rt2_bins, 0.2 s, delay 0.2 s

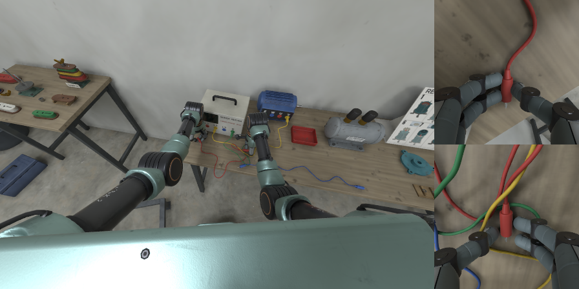R 527 -198 17, 0 -4 -100, 100 -8 0, 17, tips 0 -18 145, 12 16 146, -12 17 147. L 612 74 16, 3 2 -100, -51 86 0, 8, tips 0 13 145, 12 -13 146, -12 -12 146. Base. Camera 123 -4 721, 54 -3 -84, -5 -100 0

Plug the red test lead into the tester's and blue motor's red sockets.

0 128 131 128 128 128 128 221 128 130 127 128 126 128 128 126 127 128 128 128 128 128 128 255 128 128 128 128 128 128 128 128 128 128 128 128
